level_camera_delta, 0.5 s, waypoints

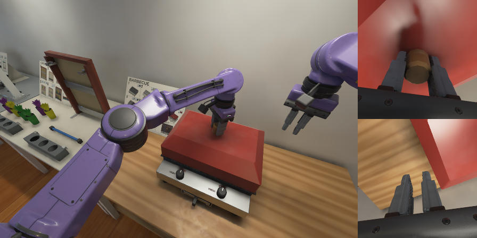R 342 316 327, 0 100 0, -76 0 65, 18. L 157 429 436, 0 100 0, -30 0 95, 37. Base. Camera 1443, 0 65 76, 100 0 0

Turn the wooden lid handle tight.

R500500500 L500500499500639501463 B500500500
